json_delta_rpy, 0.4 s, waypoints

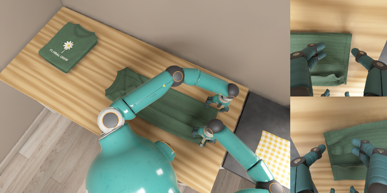R 400 -53 871, 1 0 -100, -37 93 -1, 59, tips 0 -39 145, 12 37 147, -12 37 147. L 581 25 872, 0 0 -100, 38 -93 0, 59, tips 0 38 145, 12 -38 147, -12 -38 147. Base. Camera 21 -25 1958, 24 30 -92, 79 -62 0

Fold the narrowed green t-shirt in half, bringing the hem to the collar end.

{"right": {"position": {"x": 0.7, "y": 2.4, "z": -48.2}, "rotation": {"roll": 0.0, "pitch": 0.2, "yaw": 0.1}, "thumb": {"thumb_x": 0.0, "thumb_y": -0.3, "thumb_z": 0.0}, "index": {"index_x": 0.0, "index_y": 0.4, "index_z": 0.0}, "middle": {"middle_x": 0.0, "middle_y": 0.4, "middle_z": 0.0}}, "left": {"position": {"x": -1.1, "y": 2.6, "z": -48.4}, "rotation": {"roll": 0.0, "pitch": -0.2, "yaw": 0.0}, "thumb": {"thumb_x": 0.0, "thumb_y": 0.1, "thumb_z": 0.0}, "index": {"index_x": 0.0, "index_y": -0.4, "index_z": 0.0}, "middle": {"middle_x": 0.0, "middle_y": 0.0, "middle_z": 0.1}}, "base": {"forward": 0.1, "left": -0.1, "turn_left": 0.0}}
